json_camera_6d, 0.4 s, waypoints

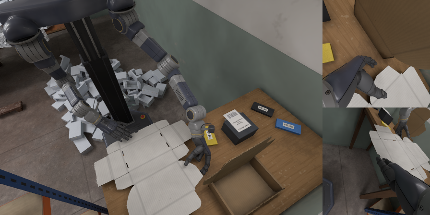R -263 142 968, 9 60 79, 95 20 -26, 30, tips 56 104 74, 27 143 97, 4 154 101, -17 145 98, -39 120 88. L 150 263 737, -47 88 -10, -80 -47 -37, 87, tips 15 4 125, 23 -98 125, 7 -97 125, -10 -40 66, -22 -39 59. Base. Camera 1643, -8 -60 -79
{"right": {"position": [-0.263, 0.142, 0.968], "rotation": [0.310, -0.773, 0.554, 0.947, 0.196, -0.256], "gripper": 0.030, "thumb": [0.056, 0.104, 0.074], "index": [0.027, 0.143, 0.097], "middle": [0.004, 0.154, 0.101], "ring": [-0.017, 0.145, 0.098], "little": [-0.039, 0.120, 0.088]}, "left": {"position": [0.150, 0.263, 0.737], "rotation": [0.372, 0.097, -0.923, -0.799, -0.473, -0.372], "gripper": 0.087, "thumb": [0.015, 0.004, 0.125], "index": [0.023, -0.098, 0.125], "middle": [0.007, -0.097, 0.125], "ring": [-0.010, -0.040, 0.066], "little": [-0.022, -0.039, 0.059]}, "base": [0.000, 0.000, 0.000]}

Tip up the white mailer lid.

{"right": {"position": [-0.264, 0.138, 0.964], "rotation": [0.311, -0.773, 0.553, 0.947, 0.199, -0.254], "gripper": 0.029, "thumb": [0.056, 0.104, 0.074], "index": [0.027, 0.143, 0.097], "middle": [0.005, 0.153, 0.103], "ring": [-0.017, 0.145, 0.098], "little": [-0.040, 0.123, 0.085]}, "left": {"position": [0.130, 0.267, 0.731], "rotation": [0.374, 0.102, -0.922, -0.697, -0.624, -0.352], "gripper": 0.088, "thumb": [0.015, 0.005, 0.125], "index": [0.023, -0.098, 0.125], "middle": [0.006, -0.099, 0.125], "ring": [-0.010, -0.040, 0.066], "little": [-0.021, -0.040, 0.059]}, "base": [0.000, 0.000, 0.000]}
